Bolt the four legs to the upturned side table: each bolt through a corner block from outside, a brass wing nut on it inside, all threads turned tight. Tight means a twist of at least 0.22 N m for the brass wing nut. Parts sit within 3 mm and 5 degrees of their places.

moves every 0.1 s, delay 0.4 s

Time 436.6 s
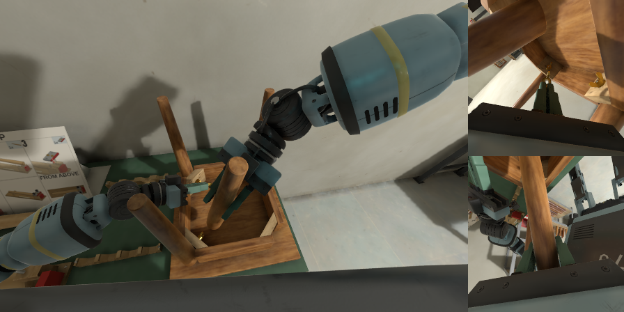C548 R495575282447561441583525451036e584500291 L483616317582543538444545570003e376586251

R543482493499467496500 L526507491510526509500
R545487494499468496500 L526509492509526508500
R547493495500468496500 L527510494509526506500
R549502496502467496500e498496498 L527511495508526504500
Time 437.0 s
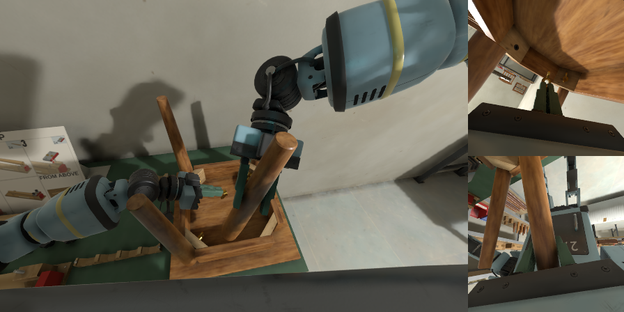C548 R512565278486562423598518497036e584502292 L495618313584553515469523592003e383584264

R548513497503467496500 L527512497506526501500
R546522498504469496500 L527512498505526499500
R540528498505473497500 L524512500505523497500
R532529498505477498500e502505503 L521509502504519496500
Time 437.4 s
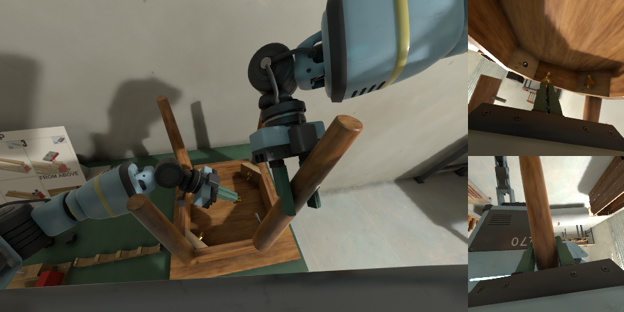C548 R532563276528562426589511543036e584500291 L506623310580560490506509599003e396586275

R521522499503484499500e499505503 L514506501502513497500
R511513499502491500500e500502501 L508503501501507499500
R505507500501496500500 L503503501501504499500
R502503500
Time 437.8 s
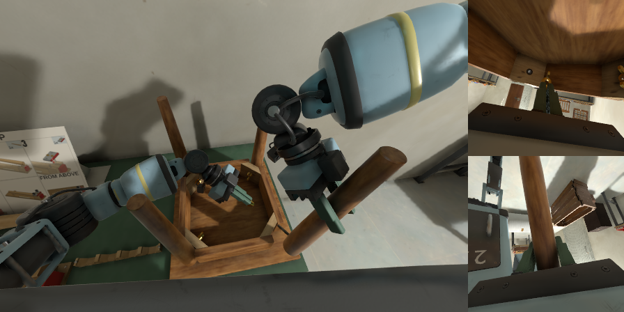C548 R550575275558564449565502576036e585503292 L517628310574558467540502592003e414589282

R501501500500499500500
R500500500
R499499500501500500500
hold
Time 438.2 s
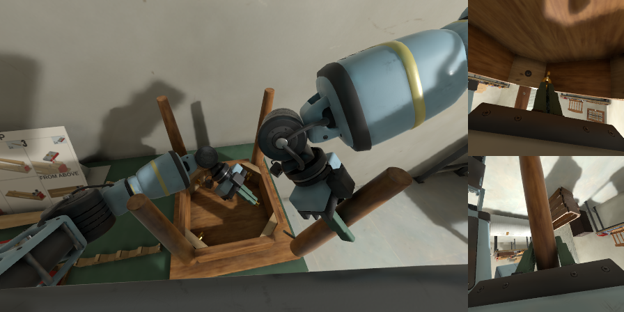C548 R554579275562564455558501582036e585503292 L519629310573557462547500588003e419589283

hold
R499505500 L501500500
R498511501499500499500
R496517502499500498500
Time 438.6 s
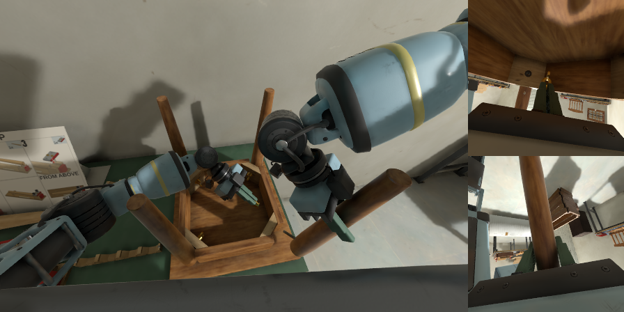C548 R554579275563565456557500582036e585503292 L519629310573557462547500588003e419589283

R495520502499500498500
R495518502
R496515502499500499500
R496510502
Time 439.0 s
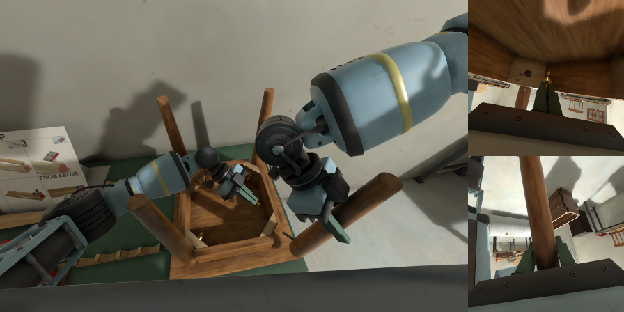C548 R553584276563563456557500582036e582507295 L519629310573557462547500588003e419589283

R495505503
R495501503
R496500502
hold
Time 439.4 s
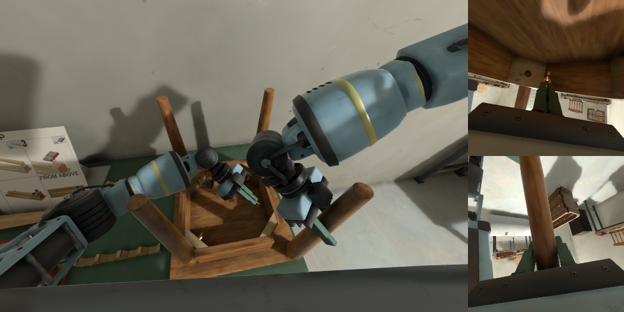C548 R551590276565561455557500582036e578512298 L520629310573557462547500588003e419589283

hold
hold
R499499501
R497499503
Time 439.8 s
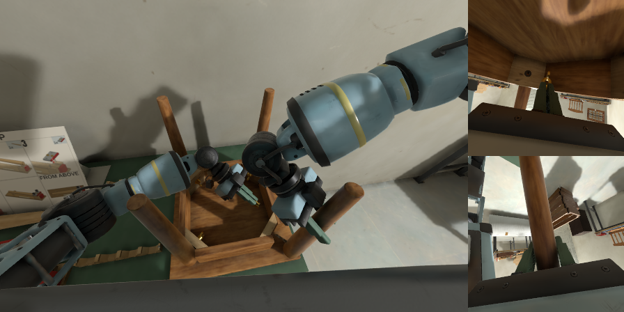C548 R550591277565562455557500582036e577513299 L520629310573557462547500588003e419589283

R496499504
R496499503
R495499503
R495499503
R495499503
R495500503
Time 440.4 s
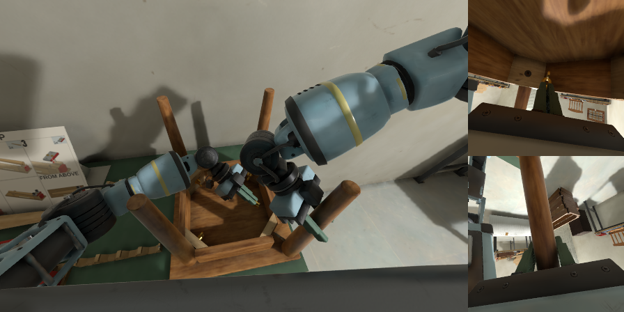C548 R549591279565562455557500582036e576513299 L520629310573557462547500588003e419589283

R495500504
R495499504
R495499503
R495499503
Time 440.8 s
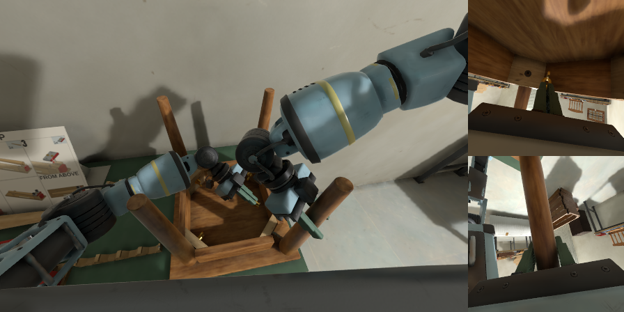C548 R546591280565561455557500582036e574514300 L520629310573557462547500588003e419589283

R495499503
R495499503e493499500
R495500503e494499500
R495499504e494499500
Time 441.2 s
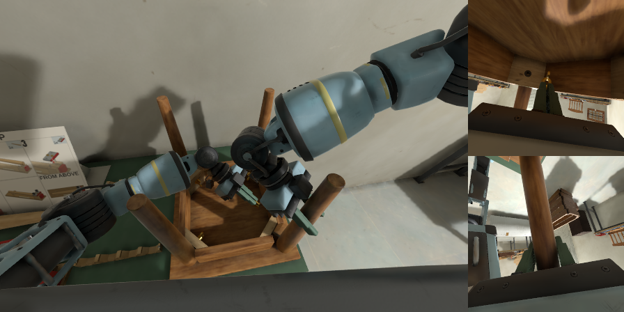C548 R544591281565562455557500582036e572514300 L520629310573557462547500588003e419589283

R495499504
R496499503
R496500503 L500501499
R495499504
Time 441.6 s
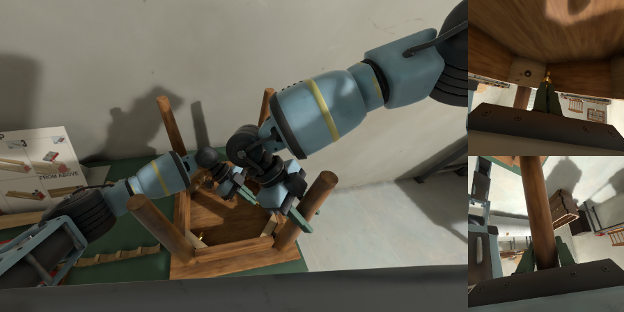C548 R542591283565562455557500582036e570514300 L520629310573557462547500588003e419589283

R495499503
R495499503
R495499503
R495500504
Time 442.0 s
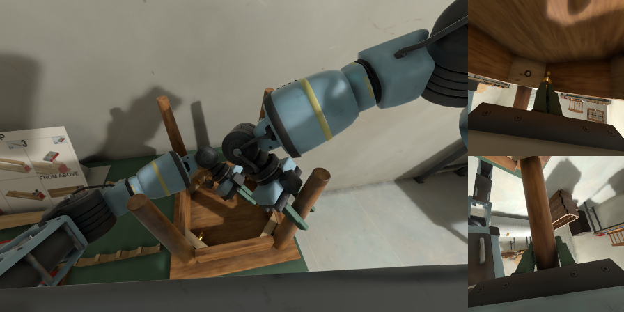C548 R540591284565562455557500582036e568515300 L520629310573557462547500588003e419589283

R494500504
R494500504
R500500500501500501500
hold
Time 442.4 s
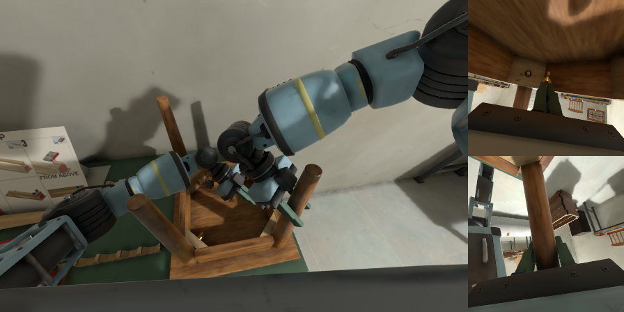C548 R538591286565561455557500582036e566515301 L519629310573557462547500588003e419589283

hold
hold
hold
R499500500501500501500
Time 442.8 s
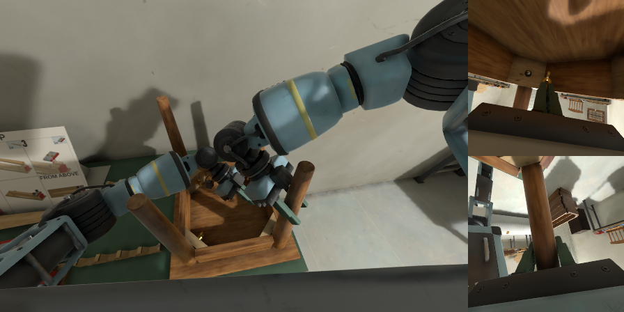C548 R538591286566560454557500582036e566516301 L520629310573557462547500588003e419589283

R500500500502500502500 L500501499
R501500499503500504500 L500502495500502500500
R501500499503500505500 L499505489500504500500
R500500500503500504500 L499509481500506500500
R498501501 L499511476500507500500
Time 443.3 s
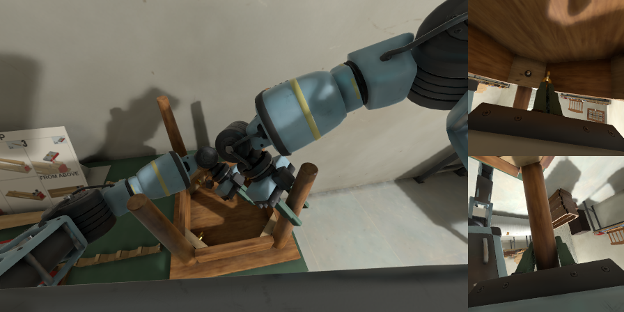C548 R538591286565561455557500582036e566515301 L520629310573557462547500588003e419590283

R498503502 L501510477500506500500
R498505502 L503507482500505500500
R498507502 L503504489
R498509502 L503502495
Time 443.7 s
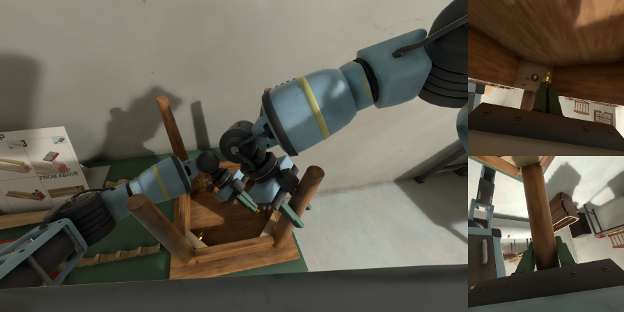C548 R539591285563564456557500582036e568515301 L519632302569557456554500584003e419592282

hold
hold
hold
hold
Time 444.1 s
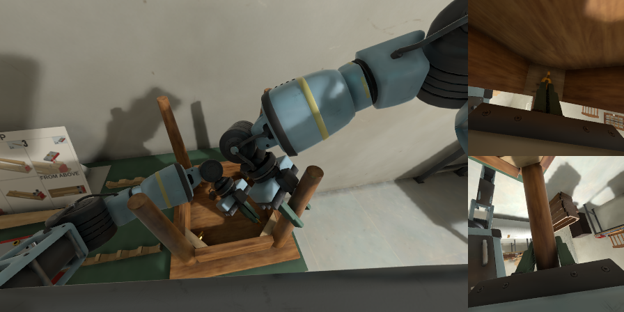C548 R539592286564563456557500582037e568515301 L520635297567557453557499582003e419594281

hold
L500499502
L500499503
hold
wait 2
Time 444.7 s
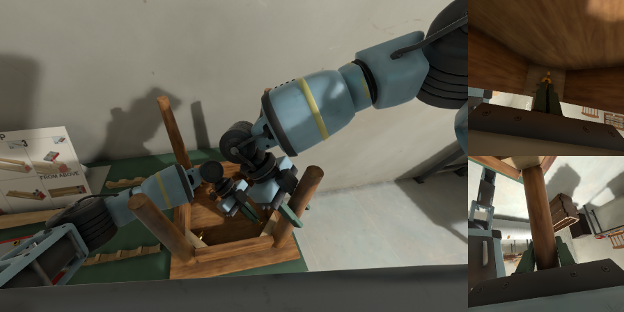C548 R539592286563564456557499582037e568515301 L521635297567557453557499582003e419594281

L501500499
L503500498
L504501497
L504500498
hold
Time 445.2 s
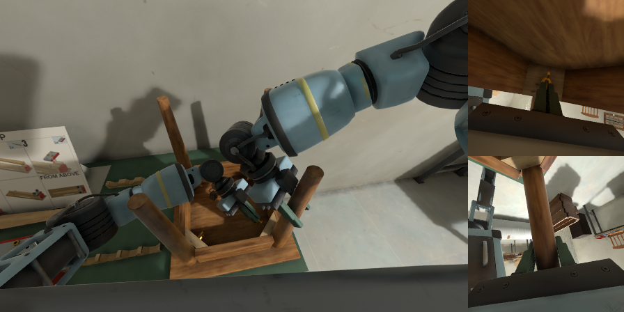C548 R539592286563564456557499582037e568515301 L521634297567557453557499582003e420594281

L501500500
L501500500
L502500500
L502499500
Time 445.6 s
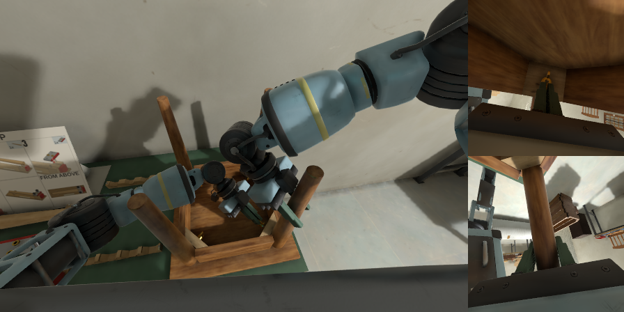C548 R539592286563564456557499582037e568515301 L522634296567558454557499582003e420594281

L502499499
L502499499500500497500
L502499499501500493500
L501499498505502493500
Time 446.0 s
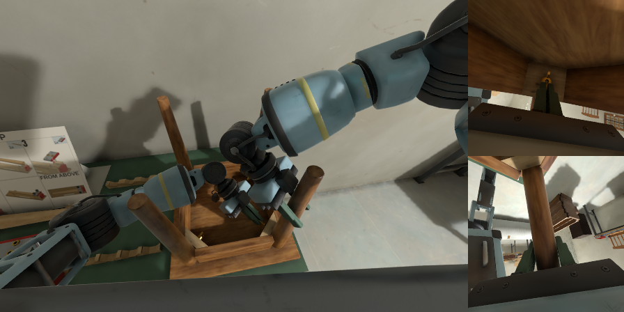C548 R539592286563564456557500582037e568515301 L523634296567558453557500582003e421594281

L501500497510505495500
L501500497513503497500
L502501497514498497500
L501501498512495494500
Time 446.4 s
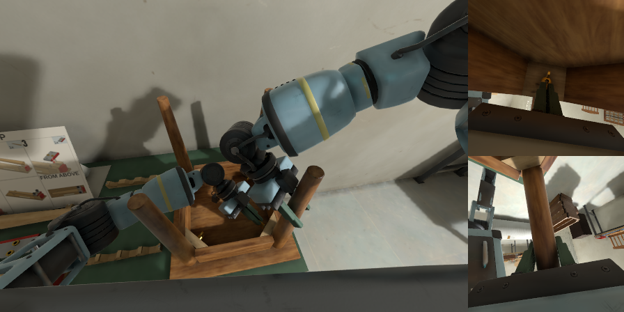C548 R539592286563564456557500582037e568515301 L523635296570555455557493582003e419596279

L501501498510495490500
L501501498509499489500
L501501497510503490500
L501501497507504494500
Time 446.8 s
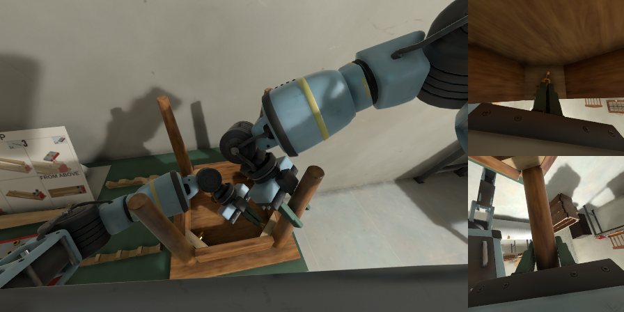C548 R539592286563564457557499582037e568515301 L523635295575558468555474579003e414597276

hold
L502500498500501499500
hold
L500500501500500500500
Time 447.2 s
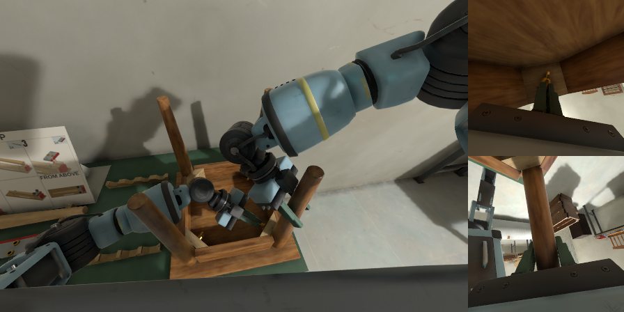C548 R539592286563564457557499582037e568515301 L522635295582552474551456574003e410600271

L499500501
L497500502
L496500502500501499500
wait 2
L498500502500500500514
L498500501
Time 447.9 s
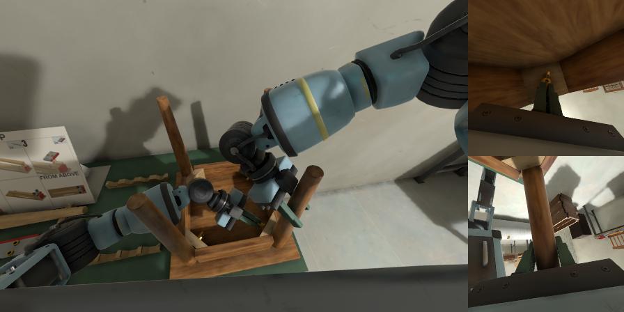C548 R538592286563564457557500582037e568515301 L522635295582551474551456573003e410601271

L496498501
L494496503498500501500
L495494507492500505500
L498493510485500510483
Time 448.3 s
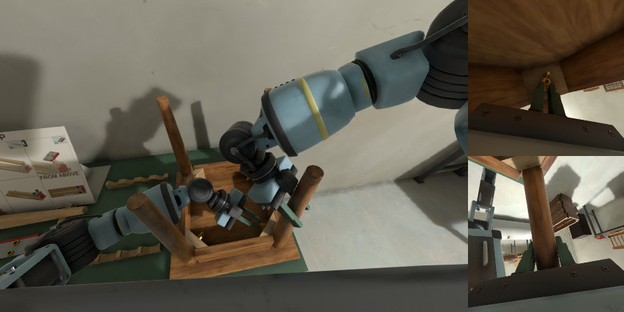C548 R539592286563564456557500582037e568515301 L522634295582551474551455573017e410601271

L505492513477500516500
L510493514473499519500
L511498507483500513500
L508504499494500505500
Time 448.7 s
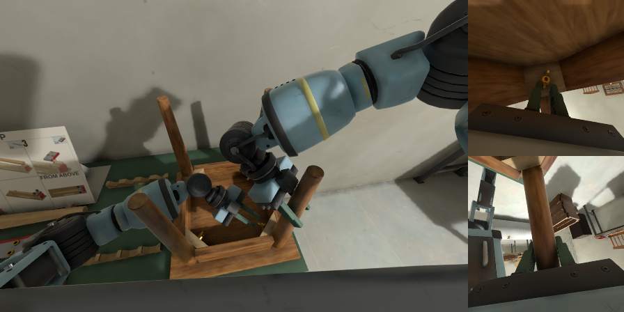C548 R539592286563564456557499582037e568515301 L520632297578554468554468578016e412597275

L506507495
L505506495
L501501493
L495497490e488499498
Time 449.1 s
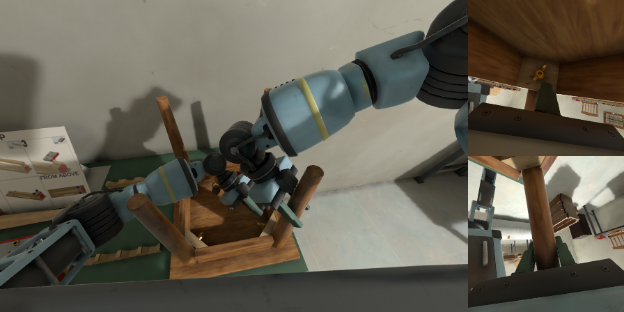C548 R539592286563564456557500582037e568515301 L524631300567558453557500582000e423593282

L489500485e482500495
L486506481
L488517483
L492525491
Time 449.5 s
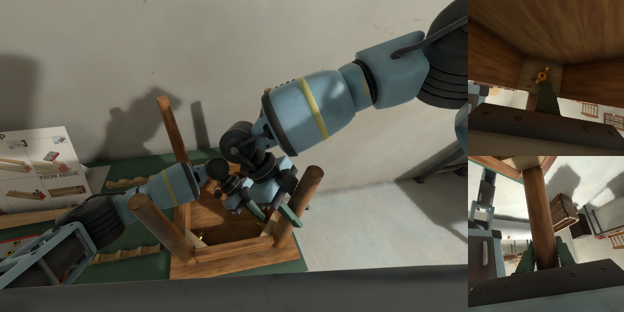C548 R539592286563564456557500582037e568515301 L524632297567558454557500582000e422593281

L500529502
L506528511
L510516516
L511505518
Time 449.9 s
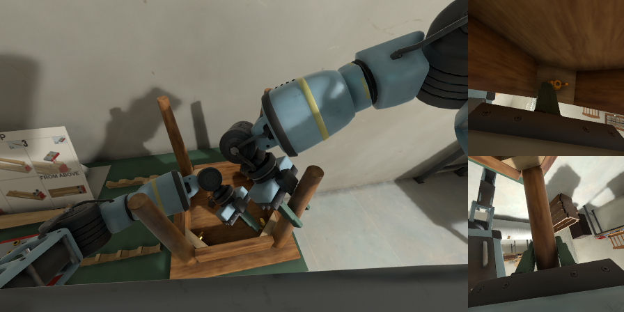C548 R539592286563564457557499582037e568515301 L520638290568557454557499582000e416597277

L511498518
L511494516
L509487512
L507481508e503489509
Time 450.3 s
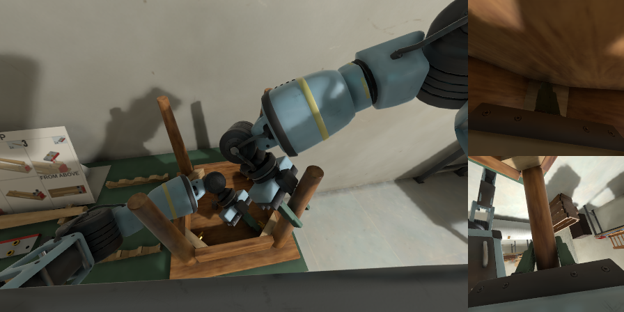C548 R539592286563564456558499582037e568515301 L523645296567557453557500582000e424599278

L503476501e494489508
L499473494
L494480489
L490490486
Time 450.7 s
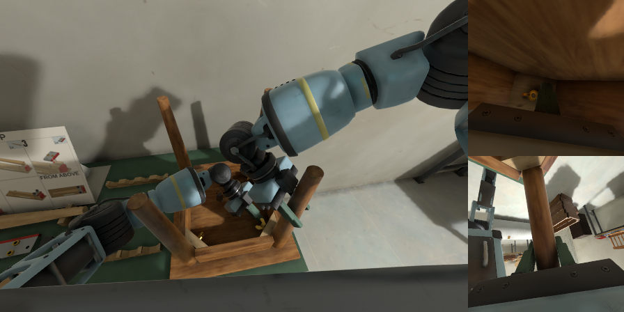C548 R539592286563564456558500582037e568515301 L526641301567558453557500582000e428595281

L488498482
L486505480
L488517483
L492526491
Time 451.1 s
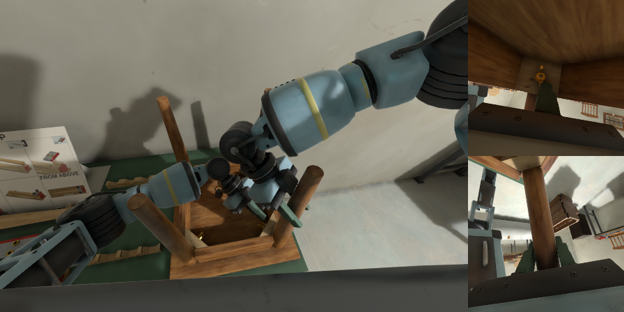C548 R539592286563565457557500582037e568515301 L524632297567558454557499582000e422593282

L500530502
L506528511
L510516516e520500506
R500506500500500501500 L511505518
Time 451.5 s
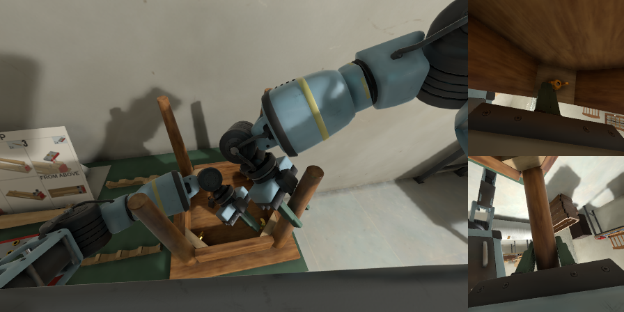C548 R539592286563565457557499582037e568515301 L520638290568557454557499582000e416597277

L511498517
L511494515
L509488512
L507480509
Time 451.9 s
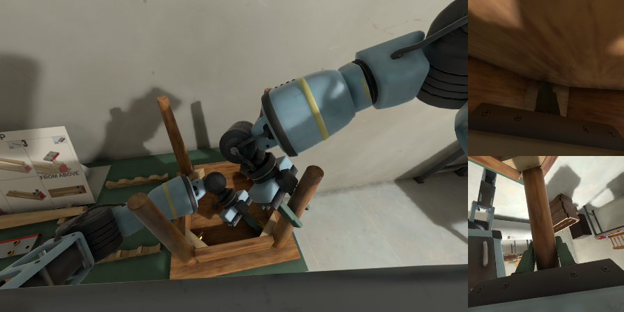C548 R539592286563565456558500582037e568515301 L523645295567557453557500582000e424598278

L503475502
L500474496
L499484495
L499495498
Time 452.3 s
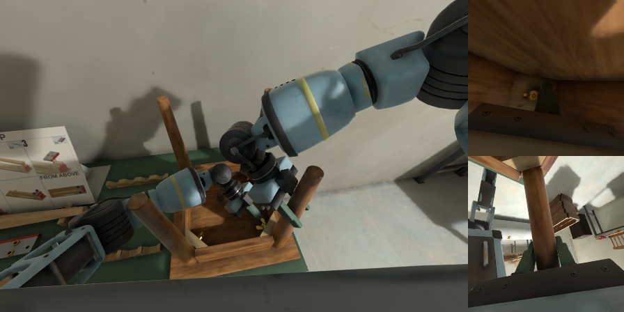C548 R539592286563565456557500582037e568515301 L527640300567558453557500582000e428595281

hold
hold
L495497494
L491495487
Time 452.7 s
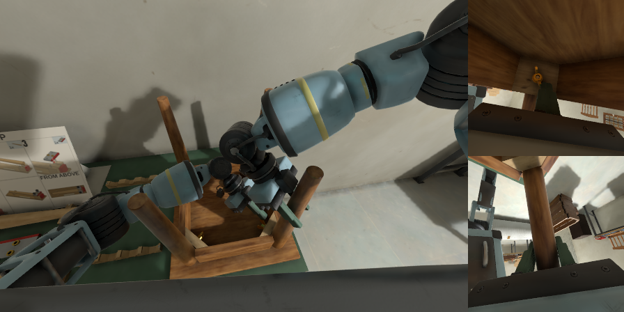C548 R539592286563565457557500582037e568515301 L527633299567558454557499582000e426594282

L487498482e480501494
L486505480e480503492
L488517484e486507490
L493526491
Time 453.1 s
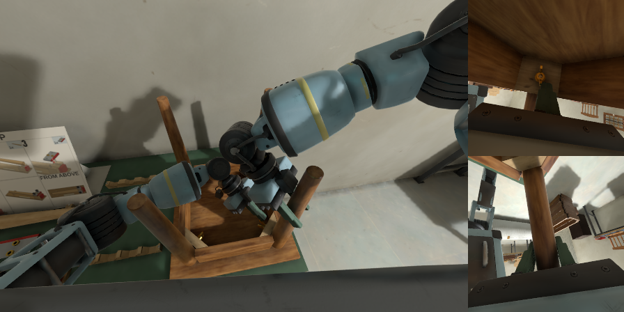C548 R538592286563565457557500582037e568515301 L525632297567558454557499582000e422594281

L500529502
L506528510
L510517516
L511505518
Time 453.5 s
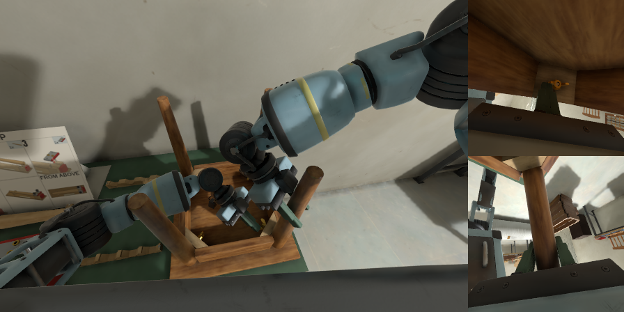C548 R539592286563565457557500582037e568515301 L520638290568557454557499582000e416597277

L511498518
L511494516
L509487512
L507480508
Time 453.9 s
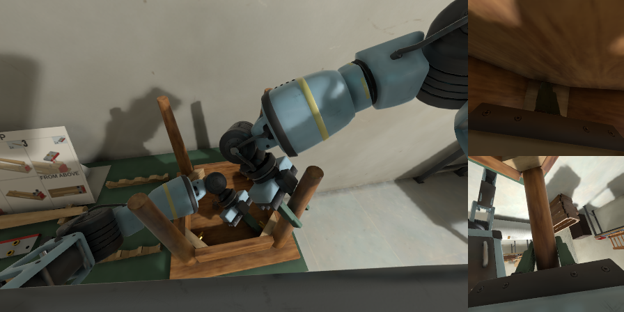C548 R538592286563565456557500582037e568515301 L524645295567557453557500582000e424599278

L503475501e494489508
L499474494
L494480489
L491490486
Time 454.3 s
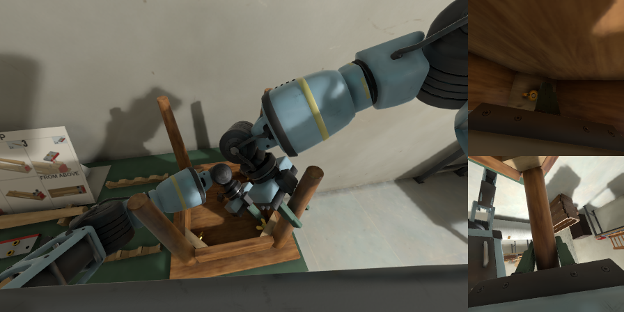C548 R538592286562565456557500582037e568515301 L527640300567558453557500582000e429596281

L488498482
L486506480
L488517483
L492526491
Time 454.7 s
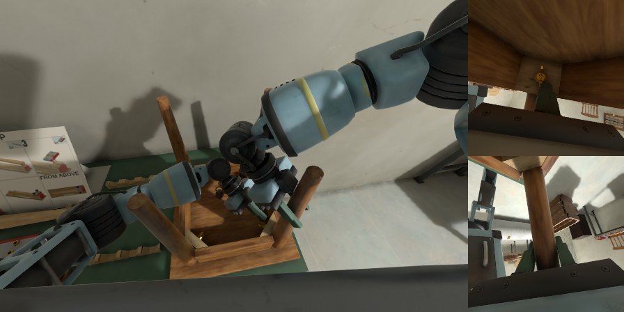C548 R538592286563565457557500582037e568515301 L525632296567558454557499582000e422593282

L499529502
L506527511
L511516516
L511506517
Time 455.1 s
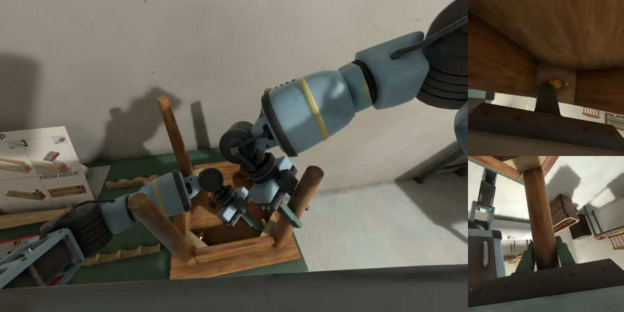C548 R538592286563565457557500582037e568515301 L521638290568557454557499582000e417597277

L511499517e517493510
L511494516
L509487512
L507480508
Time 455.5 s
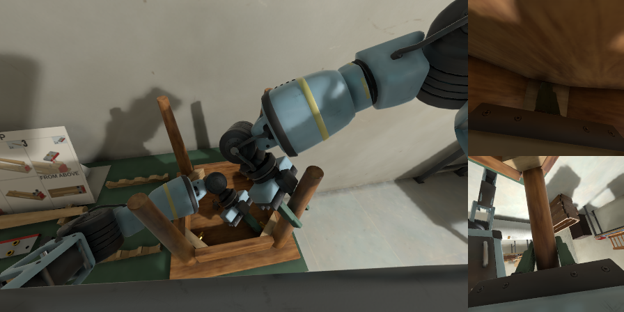C548 R538592286562565456557500582037e568515301 L524645295567557453557500582000e424599278

L502475501
L499473495
L495479489
L491490486
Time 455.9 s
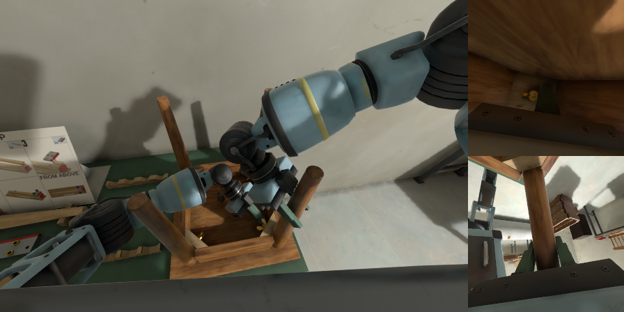C548 R538592286562565456557500582037e568515301 L527641300567558453557500582000e429595281

L488498482
R500505500 L486505479e480504491
L487517482e485506490
L491526490
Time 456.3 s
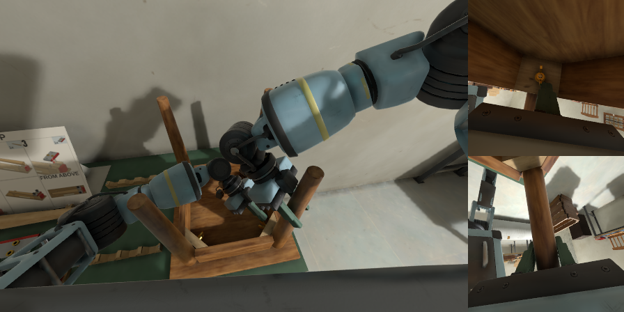C548 R538592286563565457557500582037e568515301 L525632296567558454557499582000e422594281

L499531501
L504532509
L509518516
L511506519
